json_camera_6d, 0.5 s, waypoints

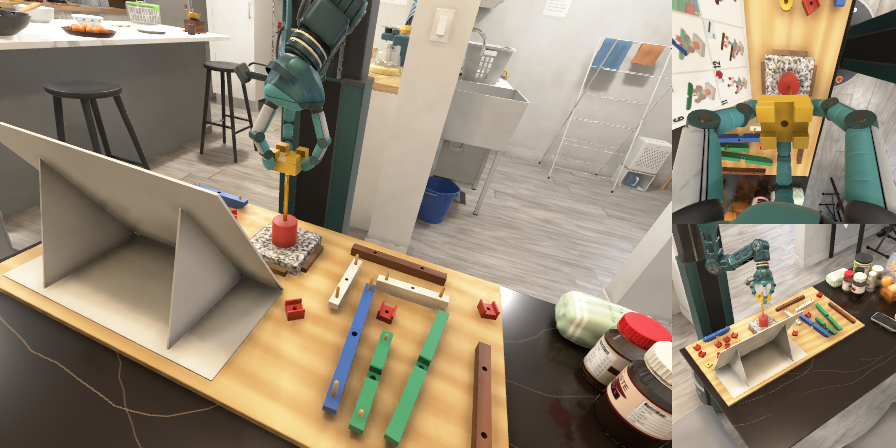R -81 -114 573, -15 83 54, 74 -26 61, 55, tips 0 -38 152, 34 19 152, -27 16 151. Base. Camera 444, 12 -84 -54
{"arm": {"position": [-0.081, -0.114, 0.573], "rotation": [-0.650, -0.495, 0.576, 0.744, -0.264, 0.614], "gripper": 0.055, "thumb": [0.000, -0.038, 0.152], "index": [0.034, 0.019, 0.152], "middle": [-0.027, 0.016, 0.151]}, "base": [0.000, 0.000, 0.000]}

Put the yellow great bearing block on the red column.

{"arm": {"position": [-0.086, -0.116, 0.586], "rotation": [-0.619, -0.517, 0.592, 0.769, -0.248, 0.589], "gripper": 0.040, "thumb": [0.001, -0.020, 0.146], "index": [0.016, -0.001, 0.143], "middle": [-0.020, 0.011, 0.148]}, "base": [0.000, 0.000, 0.000]}
